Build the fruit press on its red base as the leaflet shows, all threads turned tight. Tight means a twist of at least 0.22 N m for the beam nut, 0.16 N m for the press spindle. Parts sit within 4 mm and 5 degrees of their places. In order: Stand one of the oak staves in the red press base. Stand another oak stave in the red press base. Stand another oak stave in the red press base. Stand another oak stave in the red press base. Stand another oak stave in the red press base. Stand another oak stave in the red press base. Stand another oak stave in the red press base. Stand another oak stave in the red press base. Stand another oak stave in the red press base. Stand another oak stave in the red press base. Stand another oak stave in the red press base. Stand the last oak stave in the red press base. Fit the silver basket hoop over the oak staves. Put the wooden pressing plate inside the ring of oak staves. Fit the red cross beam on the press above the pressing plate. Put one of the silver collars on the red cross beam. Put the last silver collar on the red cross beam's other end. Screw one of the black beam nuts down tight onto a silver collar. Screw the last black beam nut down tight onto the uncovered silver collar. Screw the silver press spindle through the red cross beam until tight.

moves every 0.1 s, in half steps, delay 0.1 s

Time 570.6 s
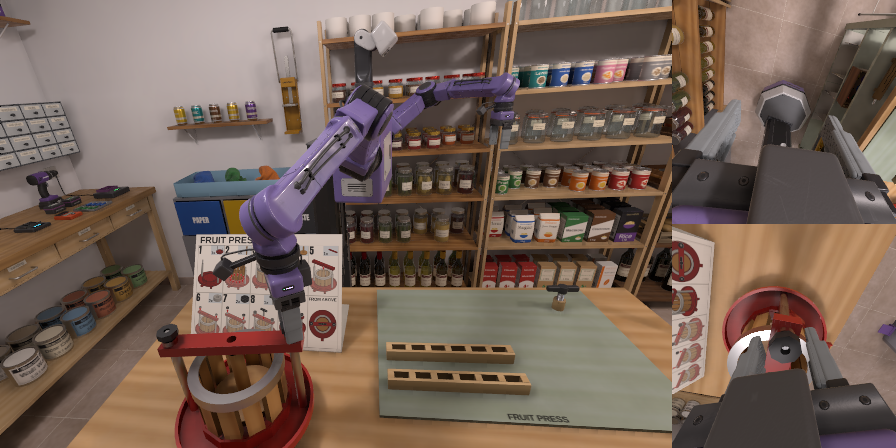C523 R473597360500600500536500407046e516513427 L658566568501600499495500400094e604515632

hold
hold
R500500502500526500500
R500500502500570500500
R498500502500608500500e520512494
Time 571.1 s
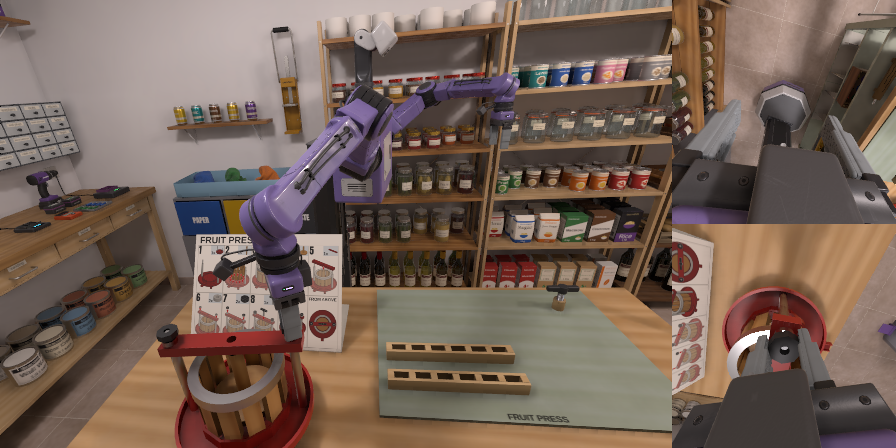C523 R473597360500600500532499405033e516513427 L658566568501600500495500400094e604515632

R498500502500624500500
R498500502500628500500
R500500502500628500500
R500500502500630500500e518514494
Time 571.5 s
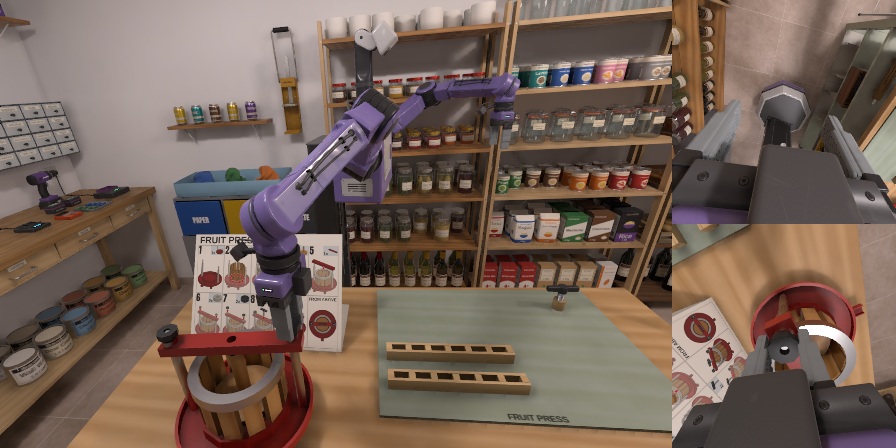C523 R473597360500600499460499408033e519515425 L658566568501600500495500400094e604515632

R500500502500628500500
R500500502500628500500
R500500502500628500500e512514494
R500500504500630500500
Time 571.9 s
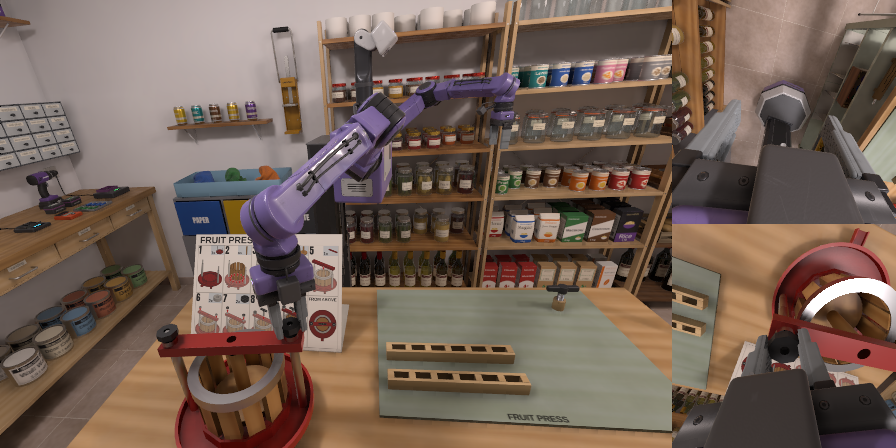C523 R473597360500600499405500468033e522518425 L658566568501600500495500400094e604515632

R500500504502630500500
R500500504502628500500
R500500504500628500500e508512494
R500500504500628500500
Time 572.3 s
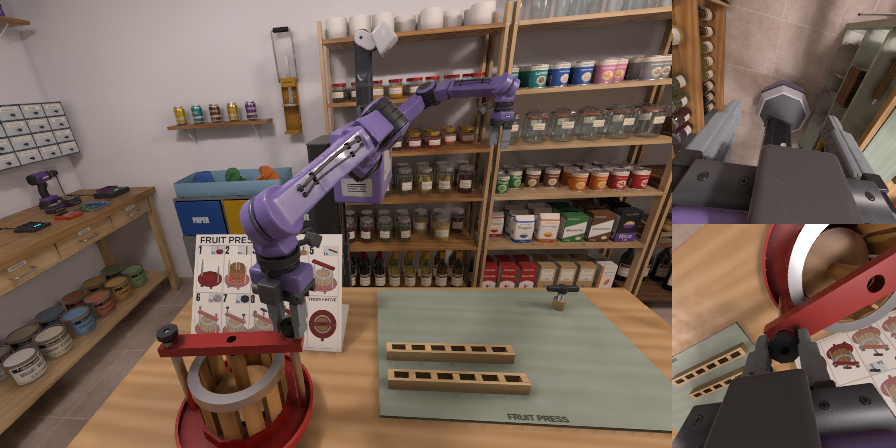C523 R473597360500600500413500550033e523520424 L658566568501600500495500400094e604515632

R500500504500630500500
R500500502500630500500e506510496
R502500502500628500500
R502500502500628500500
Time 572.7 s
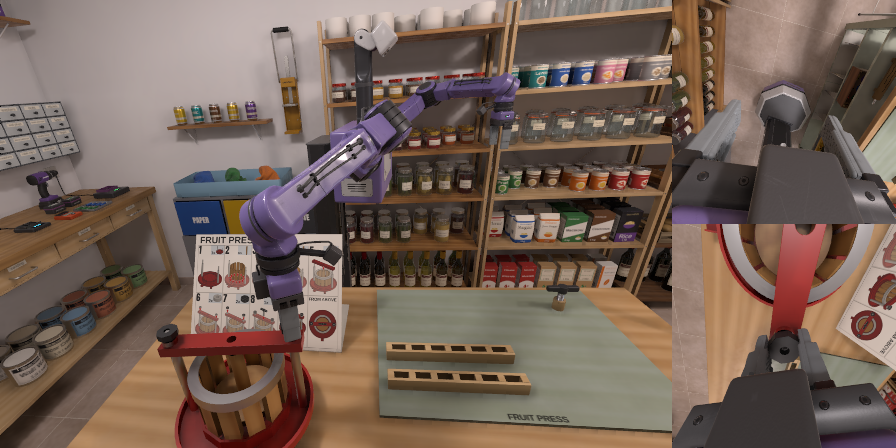C523 R473597360500600500479500598033e525521423 L658566568501600500495500400094e604515632

R502500502500628500500e504506498
R502500502500630500500
R500500502500628500500
R500500502500610500500e504506498
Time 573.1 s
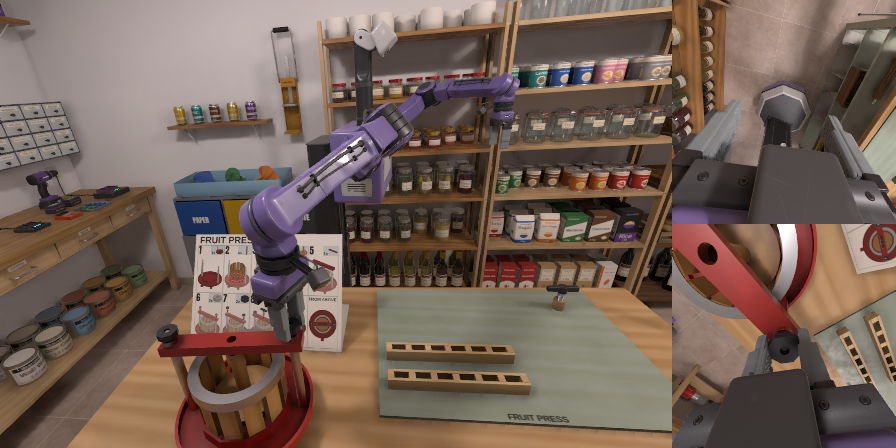C523 R473597360500600500558500581033e526523423 L658566568501600500495500400094e604515632

R500500502500578500500
R500500500500544500500
hold
hold
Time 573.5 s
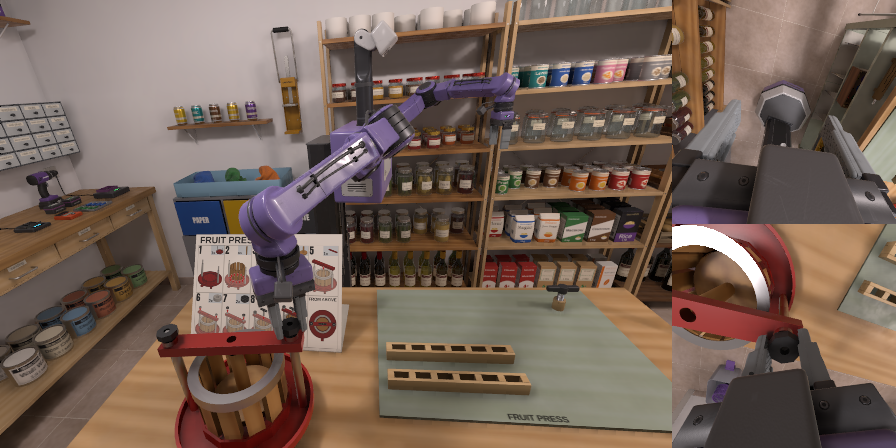C523 R473597360500600500592500538033e526523422 L658566568501600500495500400094e604515632

hold
R500500500500500500515
hold
hold
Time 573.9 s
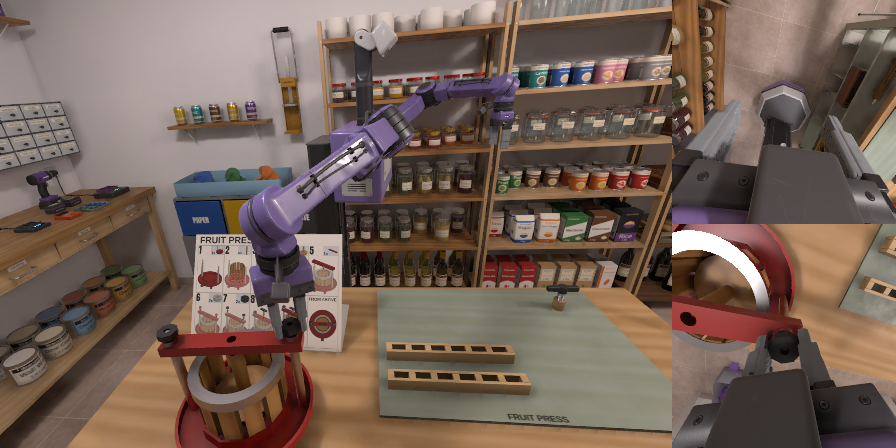C523 R473597360500600500593500536034e526523422 L658566568501600499495500400094e604515632

hold
R500498502500492500500
R500498502500454500500
R500498500500410500500e500500500
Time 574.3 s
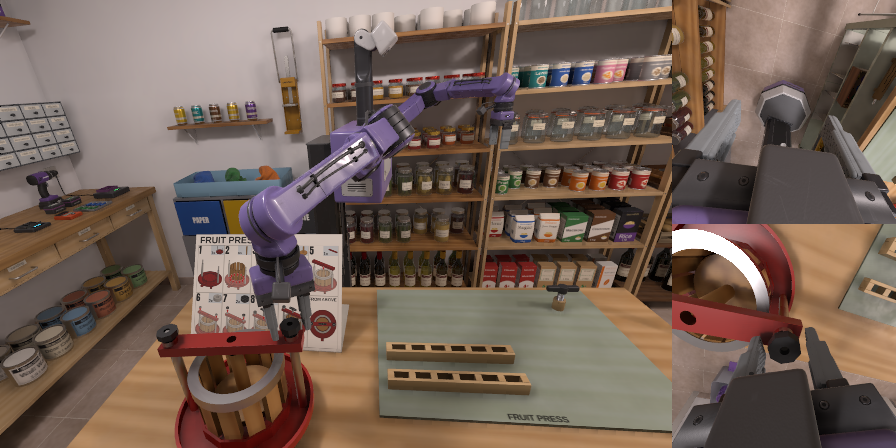C523 R473597360500600500592500540048e526523422 L658566568501600499495500400094e604515632

R500500500500380500500
R500500500500372500500
R500500500500372500500
R500500500500372500500e496494502
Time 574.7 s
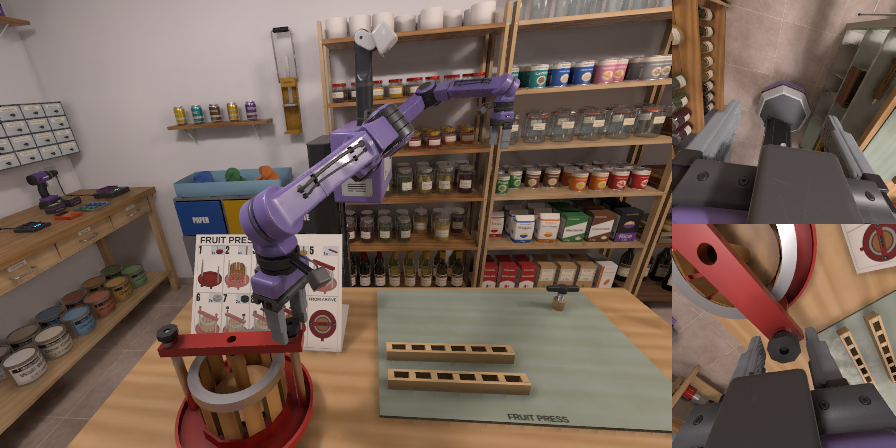C523 R473597360500600500540500591048e526523423 L658566568501600500495500400094e604515632

R500500502500370500500
R500500502500370500500e498496502
R500500500500372500500
R500498500502372500500
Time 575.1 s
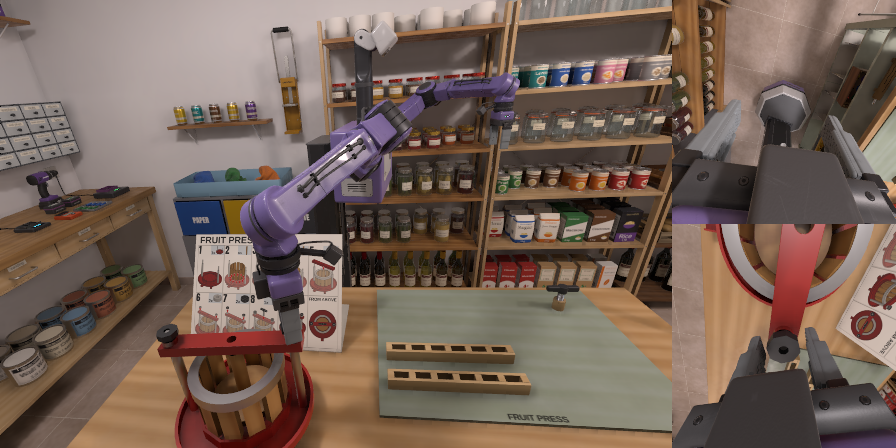C523 R473597360500600500459500591048e525521423 L658566568501600499495500400094e604515632

R500498500502372500500e494494502
R500500500500370500500
R500500500500372500500
R500500500500372500500e494490504
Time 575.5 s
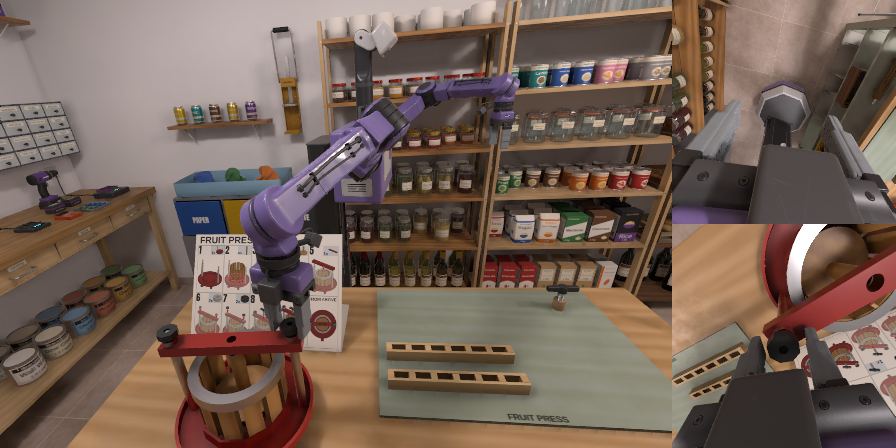C523 R473597360499600500405499530048e524520424 L658566568501600499495500400094e604515632

R500498500500372500500
R500500500500372500500
R502500500500370500500e490490504
R500500500500370500500
